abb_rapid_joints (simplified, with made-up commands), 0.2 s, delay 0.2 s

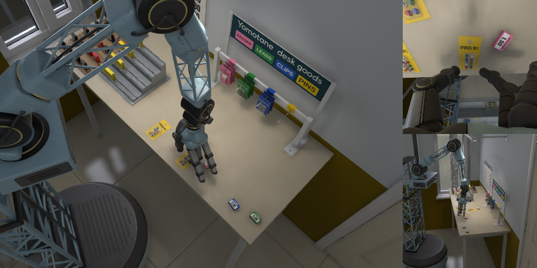R joints 8 52 4 121 -29 19 97, 527 -61 898, -17 -9 -98, 30 -95 3, 44, tips 0 -35 176, 30 125 157, 0 32 178, -30 124 157. Torso joints 705. Base. Camera 303 -620 2087, 23 45 -86, 92 -39 4
MoveAbsJ [7.6,51.6,4.0,121.5,-29.3,18.8,96.9], v10, fine, tool0;
g_MoveTo 43.5;
Set_thumb [0.0,-34.7,175.7];
Set_index [30.3,124.8,156.7];
Set_middle [0.0,32.1,178.3];
Set_ring [-30.3,124.5,157.1];
Set_torso [705.3];
Set_base [0.0,0.0,0.0];

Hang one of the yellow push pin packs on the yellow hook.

MoveAbsJ [6.2,55.5,2.5,119.6,-29.2,16.5,97.3], v80, fine, tool0;
g_MoveTo 39.0;
Set_thumb [0.0,-32.7,175.7];
Set_index [30.3,123.8,157.7];
Set_middle [0.0,28.1,177.3];
Set_ring [-30.3,125.1,157.3];
Set_base [-0.1,0.0,0.0];
